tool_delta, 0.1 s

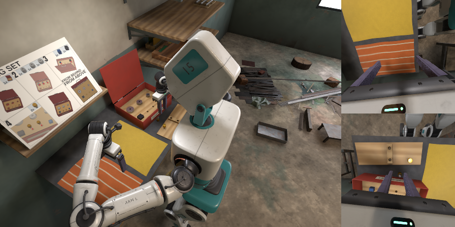R -29 916 873, 3 100 -1, -59 1 -81, 39. L -256 828 434, 0 100 0, 88 0 -47, 128. Base. Camera 1039, 2 74 68, 100 -3 0

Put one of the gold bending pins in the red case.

R529528517499498500500 L500500500500500500500 B500500500
